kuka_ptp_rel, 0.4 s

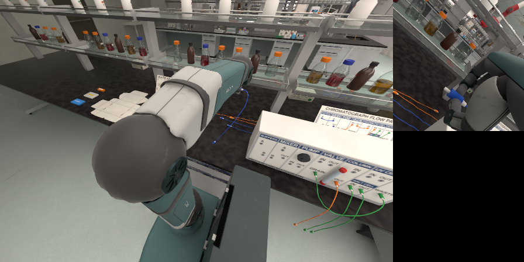R joints 97 -14 112 24 -2, 15 -489 1288, -6 -35 -93, -9 -93 36, 1, tips 19 34 106, 19 56 108, 7 45 62. Torso joints 636. Base. Head -66 46. Camera -27 99 1590, 29 -64 -72, -91 -41 0

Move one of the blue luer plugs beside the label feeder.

PTP_REL {A1 -1.54, A2 0.75, A3 12.57, A4 -17.84, A5 2.21}
GRIP(0.0)
